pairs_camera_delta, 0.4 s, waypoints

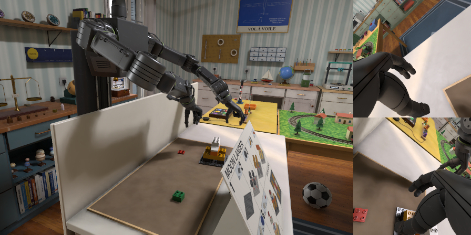R 71 29 1055, -3 96 27, 64 -19 75, 56, tips 12 4 104, 20 74 105, 5 73 106, -8 33 56, -18 33 50. L 306 25 1178, -3 96 27, -96 -11 26, 56, tips 13 -5 104, 20 -73 105, 5 -73 105, -9 -33 56, -18 -32 50. Base. Camera 481, 3 -96 -27

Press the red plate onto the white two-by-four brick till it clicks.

R: position x=-33 y=+38 z=+25 rotation rx=+0.3 ry=-17.5 rz=-4.8 grip=+1 thumb thumb_x=+0 thumb_y=+0 thumb_z=+0 index index_x=+0 index_y=-1 index_z=+0 middle middle_x=+0 middle_y=+0 middle_z=+0 ring ring_x=+0 ring_y=+0 ring_z=+0 little little_x=+0 little_y=+0 little_z=+0 | L: position x=+0 y=+0 z=+0 grip=-1 thumb thumb_x=+0 thumb_y=+0 thumb_z=+0 index index_x=+0 index_y=+0 index_z=+0 middle middle_x=+0 middle_y=+0 middle_z=+0 ring ring_x=+0 ring_y=+0 ring_z=+0 little little_x=+0 little_y=+0 little_z=+0 | base forward=+0 left=+0 turn_left=+0.0
